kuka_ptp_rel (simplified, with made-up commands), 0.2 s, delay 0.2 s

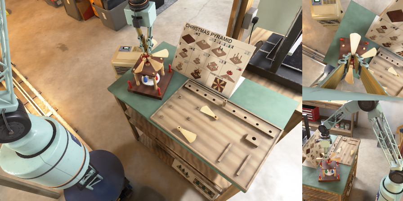R joints 9 27 109 3 43 -31, 724 -99 259, 2 3 -100, 33 -94 -3, 15. Torso joints 173. Base. Camera 194 -720 903, 36 47 -81, 66 -74 -13

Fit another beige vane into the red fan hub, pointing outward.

PTP_REL {A1 -0.02, A2 0.17, A3 0.06, A4 0.01, A5 -0.23, A6 0.00}
GRIP(7.1)
